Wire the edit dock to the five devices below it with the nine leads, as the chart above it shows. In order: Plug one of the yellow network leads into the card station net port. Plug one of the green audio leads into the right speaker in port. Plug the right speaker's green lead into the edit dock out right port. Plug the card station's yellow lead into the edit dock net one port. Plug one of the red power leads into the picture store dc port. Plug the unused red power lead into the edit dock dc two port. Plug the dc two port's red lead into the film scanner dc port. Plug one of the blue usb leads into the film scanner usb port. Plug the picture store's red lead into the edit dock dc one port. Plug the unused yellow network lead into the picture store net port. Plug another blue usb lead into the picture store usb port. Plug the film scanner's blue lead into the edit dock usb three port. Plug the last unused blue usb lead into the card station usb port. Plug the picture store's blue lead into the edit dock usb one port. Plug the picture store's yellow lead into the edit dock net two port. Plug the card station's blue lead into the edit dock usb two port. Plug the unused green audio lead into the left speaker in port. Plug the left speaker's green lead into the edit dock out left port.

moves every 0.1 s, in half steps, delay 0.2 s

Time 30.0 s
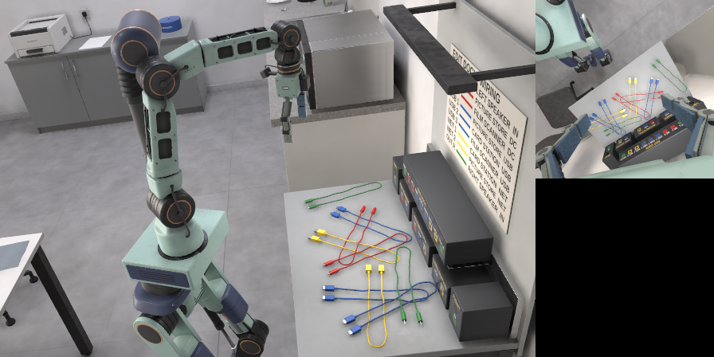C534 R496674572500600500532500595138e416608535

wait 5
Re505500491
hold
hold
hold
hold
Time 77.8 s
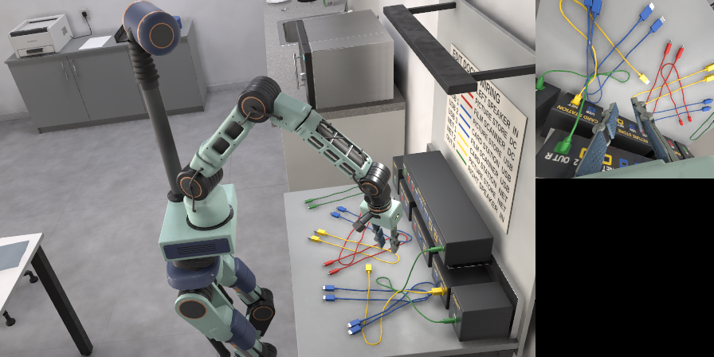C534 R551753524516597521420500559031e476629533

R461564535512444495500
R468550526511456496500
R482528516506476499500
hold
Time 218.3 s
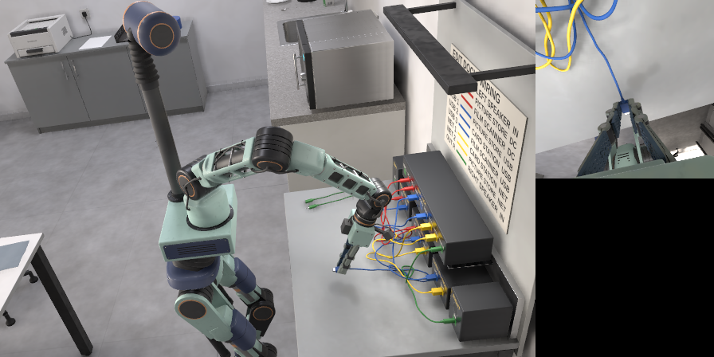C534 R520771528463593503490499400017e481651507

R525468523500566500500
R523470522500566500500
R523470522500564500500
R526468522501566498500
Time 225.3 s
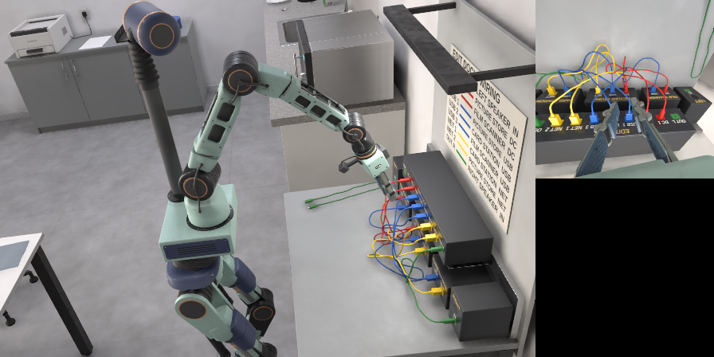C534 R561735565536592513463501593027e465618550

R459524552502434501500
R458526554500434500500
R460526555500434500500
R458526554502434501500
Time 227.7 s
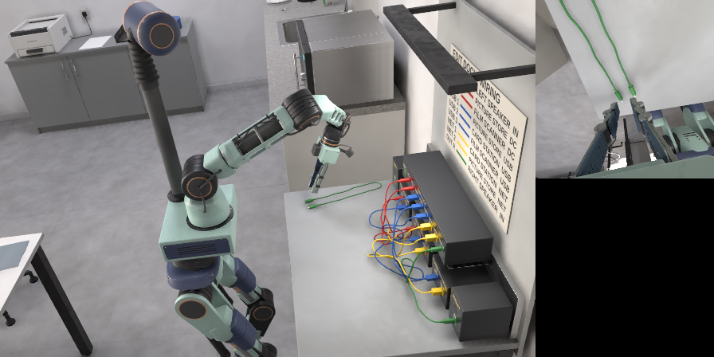C534 R507769633463593493519500402027e502658570

R500500500500500500500
hold
hold
R493520499501502496500
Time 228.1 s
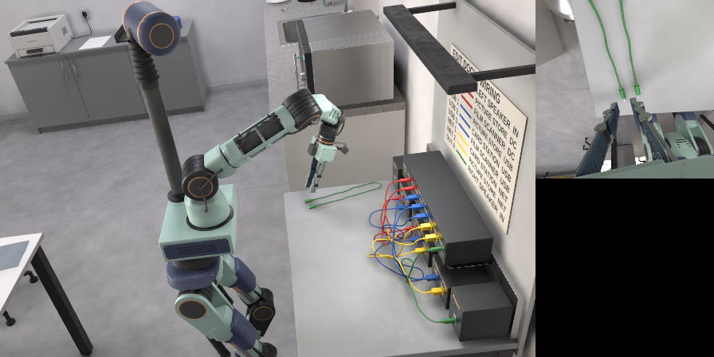C534 R505770635464593489530500404027e502659574

R487542500502504494500
R489546501502502494500
R494544501501502496500
R497540500
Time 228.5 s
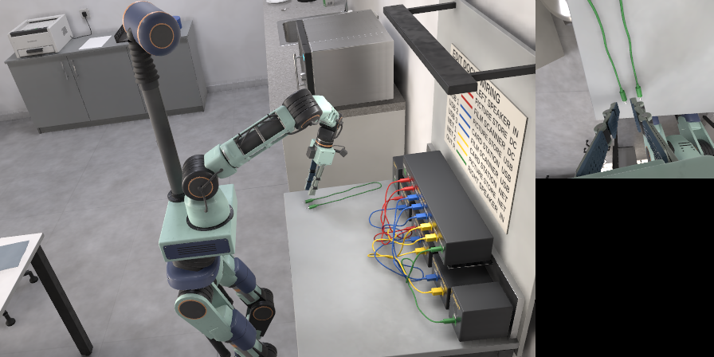C534 R503774636466594490528500404027e502660574

R500536500
R500522500
hold
hold
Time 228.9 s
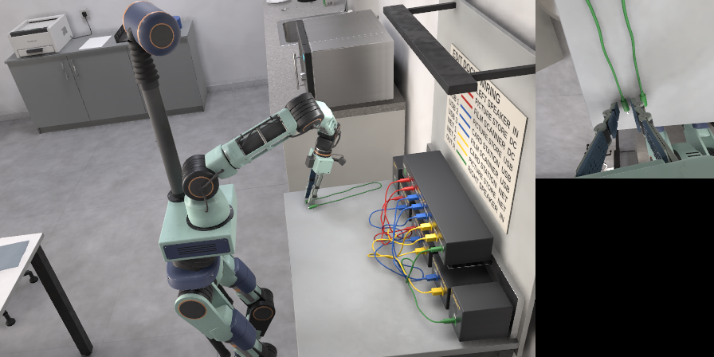C534 R503783636468594490527499404027e504664576

R500504500500500500490
R500504500500500500490
R500504500500500500490
R500504497500500500492
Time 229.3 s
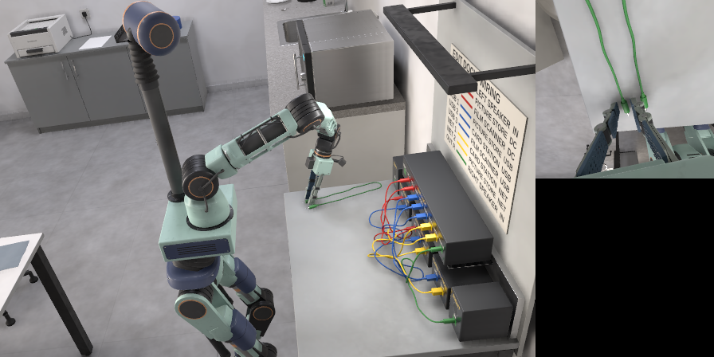C534 R503784636468594491527500404025e504664576

R500504497500500500492
R500502500500500500487
hold
hold
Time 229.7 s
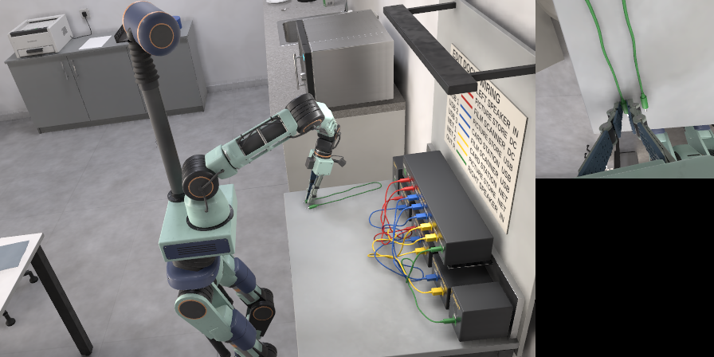C534 R503784636468594491527500404012e504664576

hold
hold
R500474500
R500446500500502500500
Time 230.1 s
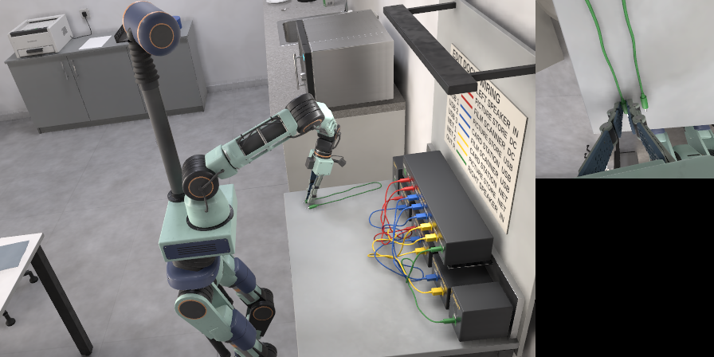C534 R503784636468594491527500404011e504664576

R507434501500514500500
R517446501499528502500
R530468504500546503500
R537488505500560503500
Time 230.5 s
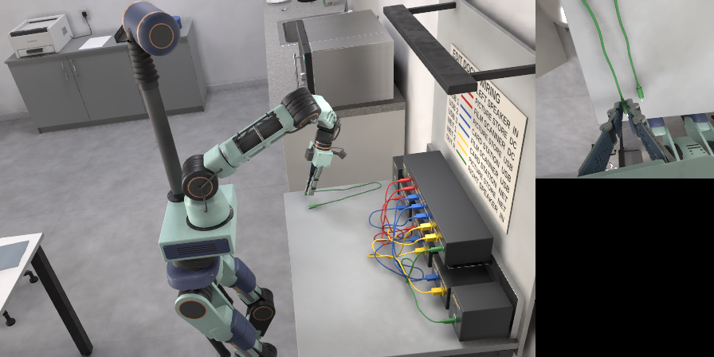C534 R503775636468595492523500403011e501658573

R543496505500568503500
R542498506500568503500
R540498505500566500500
R542498506500568500500
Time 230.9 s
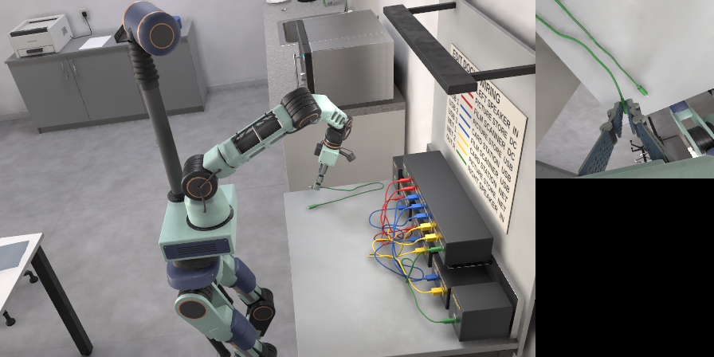C534 R512770637466594508475499403011e501656568

R541498503500568500500
R541498503502566501500
R543498505501566498500
R543496505501568498500
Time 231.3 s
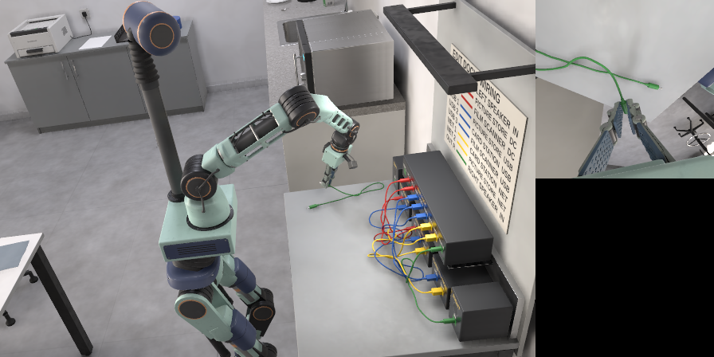C534 R521770638474594524431499428011e500652563

R543496505500568500500
R543498502502568501500
R543498505502568501500
R541498503500566500500
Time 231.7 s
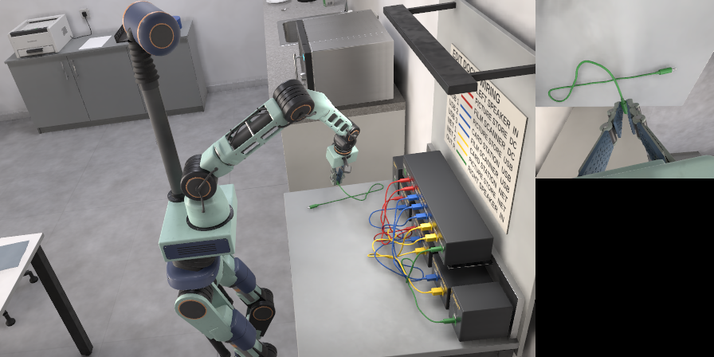C534 R529769639488593533406500465011e497647563

R541498503500566497500
R541498503501566498500
R541496503500566500500
R541498503500568500500
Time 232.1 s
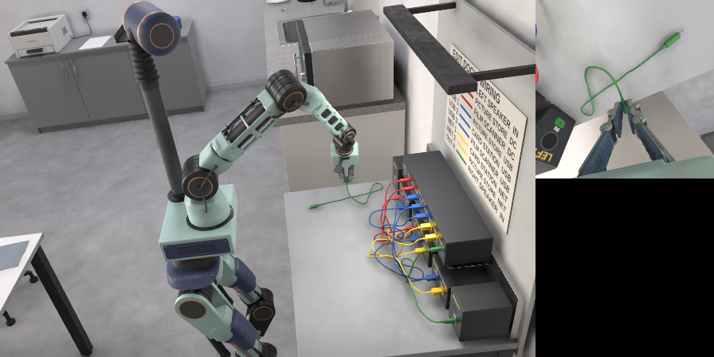C534 R538769639506593536401500516011e492642569

R541498503498568499500
R543498502498568499500
R543498502500568497500
R541500501500566497500
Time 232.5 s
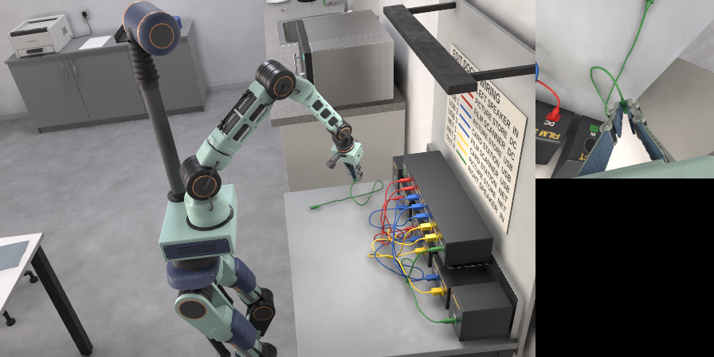C534 R549768640525593528426499567011e486639583

R540500502498566499500
R541502503498568499500
R539510504497562497500
R537520502497554497500
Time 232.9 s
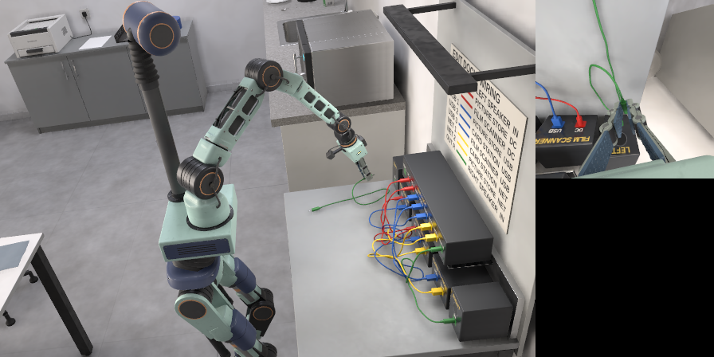C534 R558768640536593513467499594011e477641602

R538530501500532497500
R541534501
R528522497
R510508498500500500500
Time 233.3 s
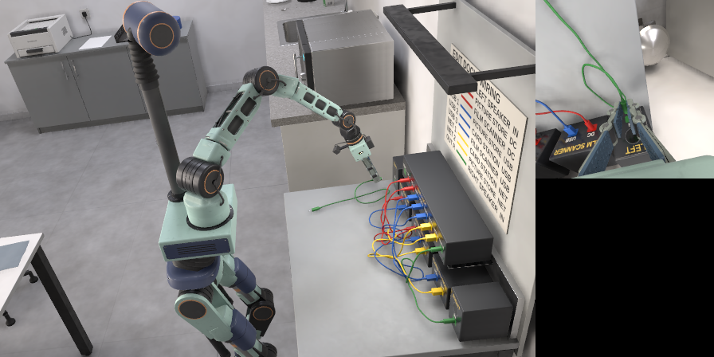C534 R567772641539592500499500600011e473653618

hold
hold
R510502501
R520504501
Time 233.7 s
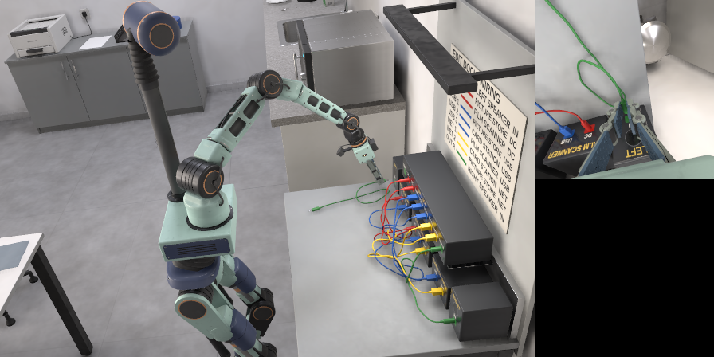C534 R569774641539592500499500600011e475657618

R523506501
R521504499502498501500
R516506500
R513506500
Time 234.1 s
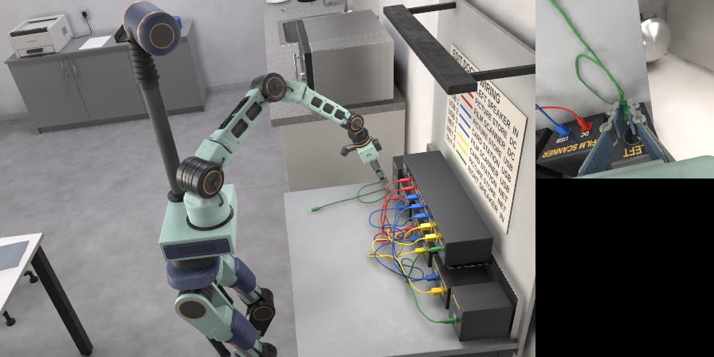C534 R573775641539592500499500600011e478660617

R512504502
R514502502
R518500500500500497500
R518498500
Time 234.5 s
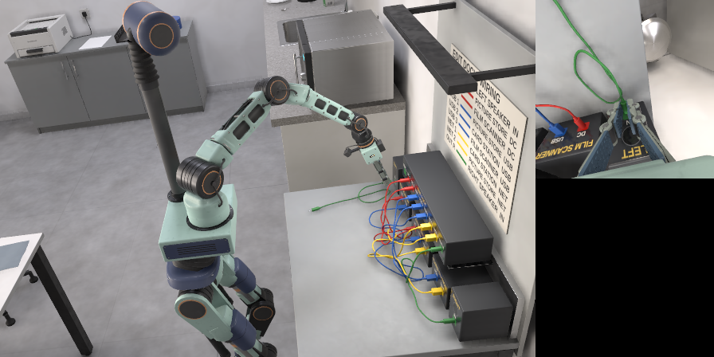C534 R575776641538593501498500600011e480662616

hold
hold
hold
R516500500
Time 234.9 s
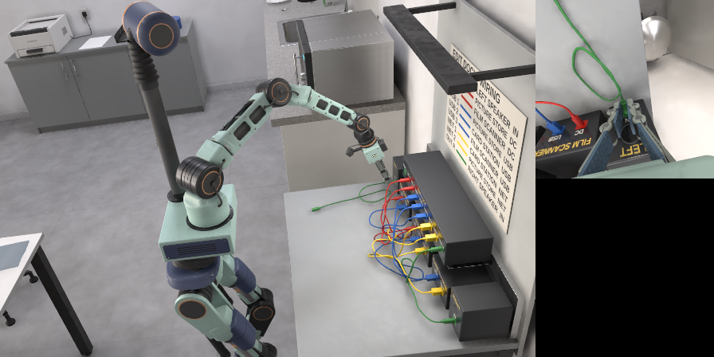C534 R577776641538593500498500600011e482664616

R521500499
R527500499
R528500500
R521498499
hold
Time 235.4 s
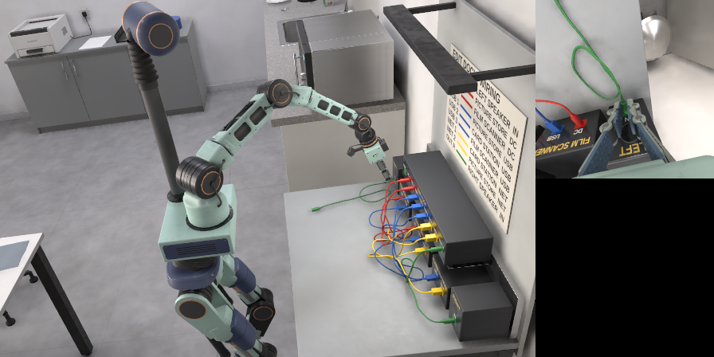C534 R578776641537593500498500600011e483665616

R513500500
R503500500
R500498500
R498498499
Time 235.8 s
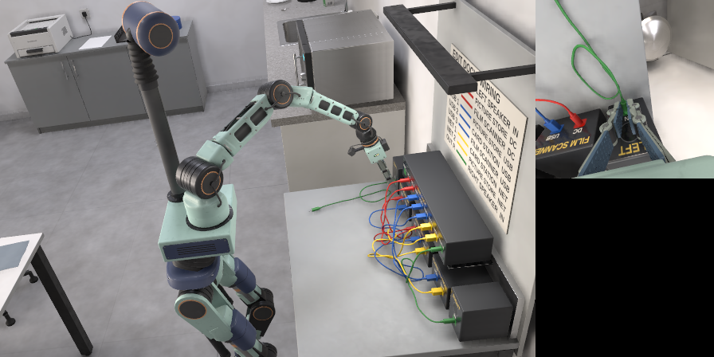C534 R578776641537593500498501600011e483665615

R498498499
hold
hold
R500500500500500500510
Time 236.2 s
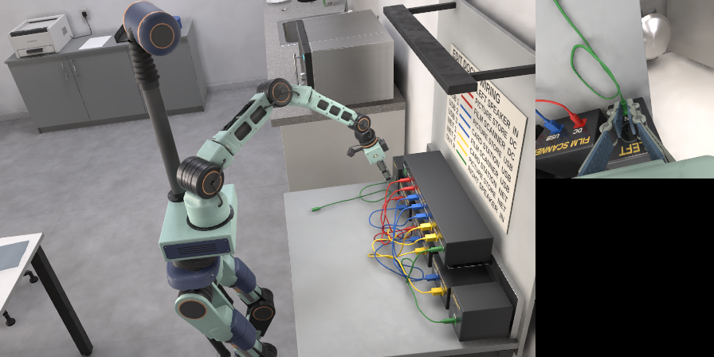C534 R578776641539592501498500600011e482664616

hold
R500502500
R500502500
hold
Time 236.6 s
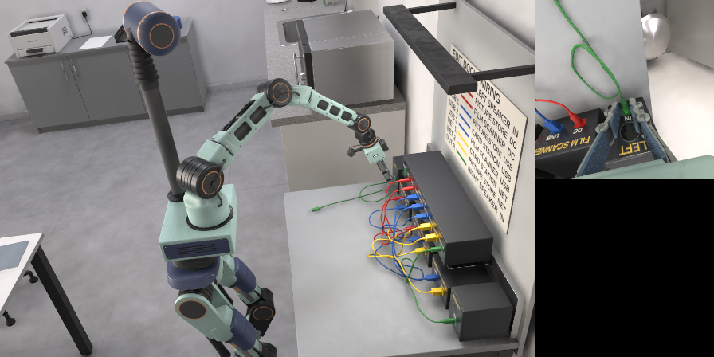C534 R578776641539592501498500600022e482664616

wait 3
R493476499
R483456499500498500504
R473456495500478500500
R465474492499456502500
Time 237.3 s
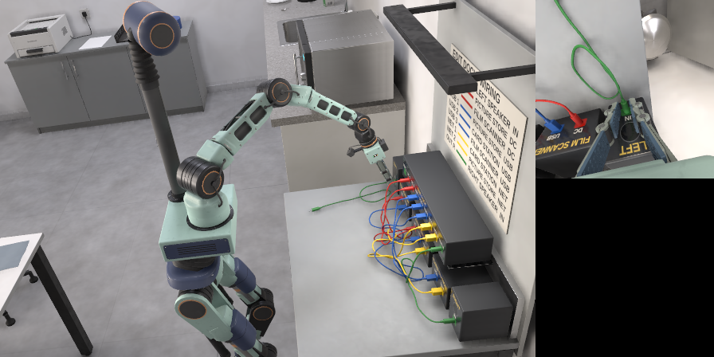C534 R578775641539592501498500600022e481662616

R463488488500444500500
R459496490502438501500
R456498490500434503500
R455498488500434503500
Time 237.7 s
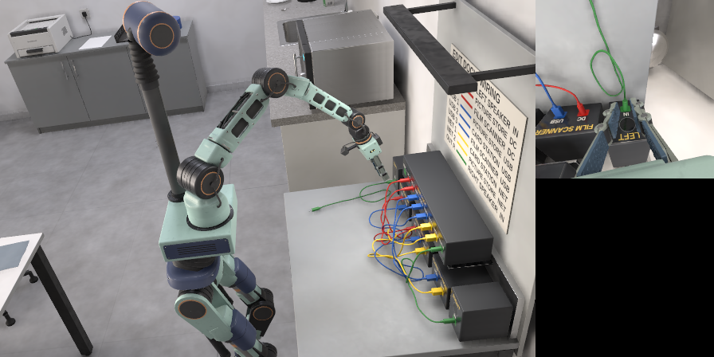C534 R572768640538592509476501597026e481649606

R455498488502434501500
R455498488502434501500
R456500487502434501500
R458500488502434501500
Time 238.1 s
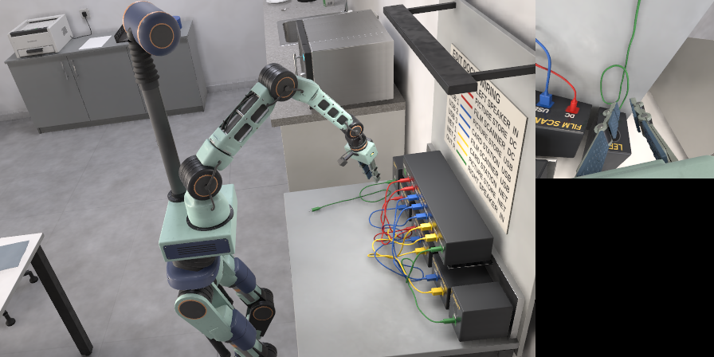C534 R561768637528592527429501570026e488642585

R456502487500436503500
R456502487500436503500
R456502487502434501500
R457502485500436500500e517520464
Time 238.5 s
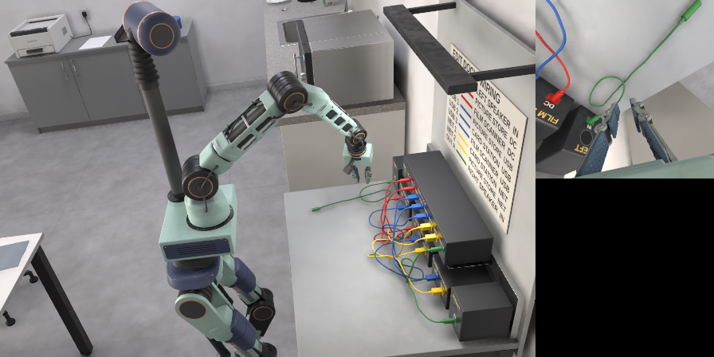C534 R551768634511593536404501528026e494644568

R455502486500434500500
R453502487500436503500
R455504486499434502500
R455502486500434500500
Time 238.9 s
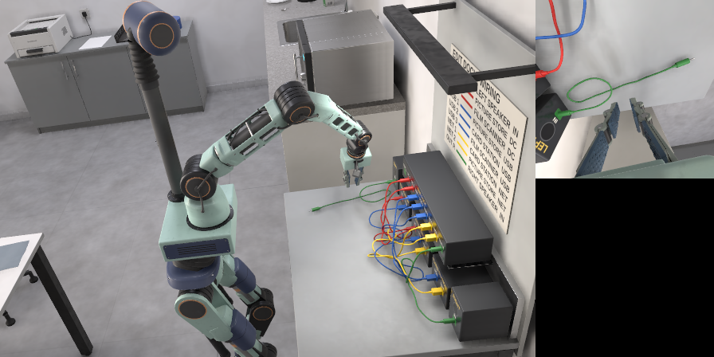C534 R541768631493593537402501479026e497648559

R455502486500436500500
R457502485500436500500
R455502486500434500500
R455502486499434502500
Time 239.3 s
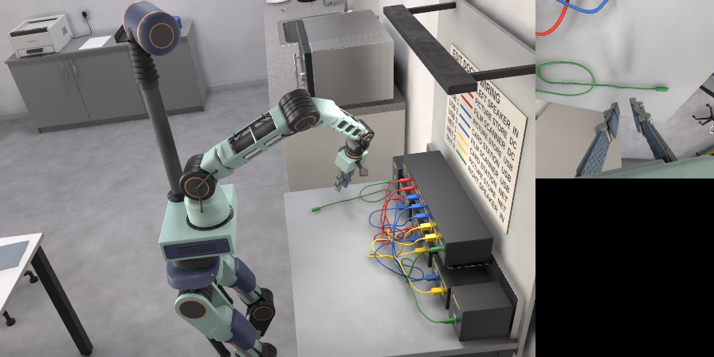C534 R531769628476593529424500435026e500652556

R455502486499434502500
R455502486500436500500
R456502484500436500500
R457502485500436500500
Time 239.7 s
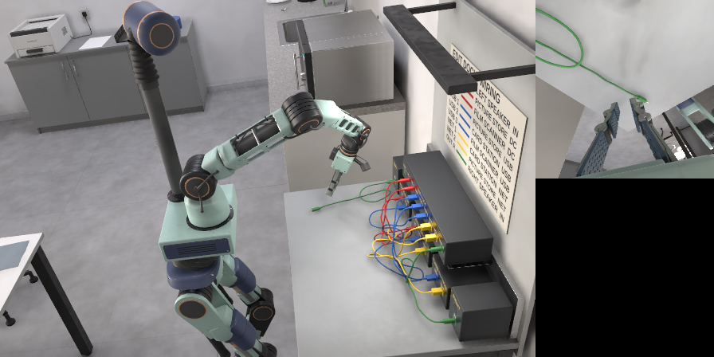C534 R522769625465593513465500406026e501655558

R462502486500444500500
R469502490500456500500
R484500494499476502500
hold
